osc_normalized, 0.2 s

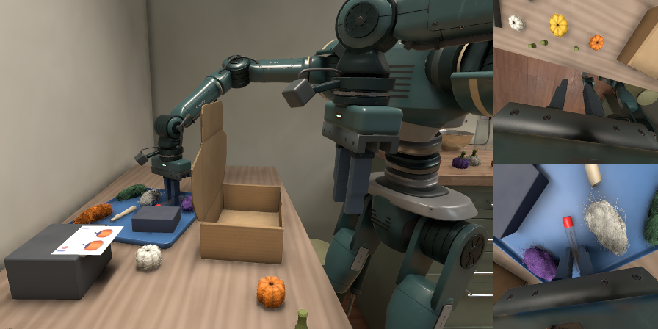R 546 -273 18, 0 -1 -100, 58 -81 1, 12. L 384 247 198, 0 -1 -100, -28 -96 1, 30. Base. Camera 641 535 337, -36 -90 -26, -93 36 2

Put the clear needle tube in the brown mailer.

[-0.002, -0.001, 0.127, 0.000, 0.000, 0.000, 0.84, 0.000, 0.000, 0.000, 0.000, 0.000, 0.000, 0.45, 0.000, 0.000, 0.000]
